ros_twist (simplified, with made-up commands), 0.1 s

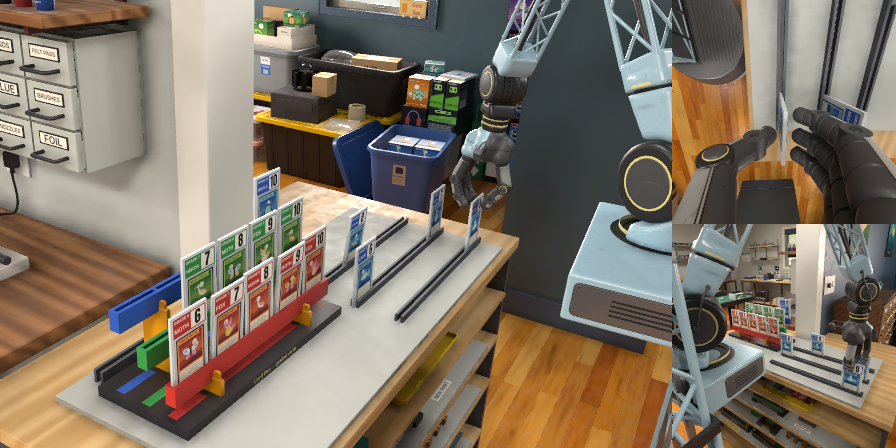R 456 -314 145, 8 0 -100, 99 -7 8, 20, tips 0 -22 175, 30 20 178, 0 21 178, -30 20 178. Base. Camera 92 1245 743, 39 -83 -40, -89 -45 5

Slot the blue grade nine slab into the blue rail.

twist: {linear: {x: -0.001, y: 0.003, z: -0.113}, angular: {x: 0.00, y: 0.00, z: 0.00}}
gripper: {position: 0.017}
thumb: {thumb_x: 0.000, thumb_y: -0.020, thumb_z: 0.000}
index: {index_x: 0.000, index_y: 0.023, index_z: 0.000}
middle: {middle_x: 0.000, middle_y: 0.019, middle_z: 0.000}
ring: {ring_x: 0.000, ring_y: 0.027, ring_z: 0.000}
cmd_vel: {linear: {x: 0.000, y: 0.000}, angular: {z: 0.00}}
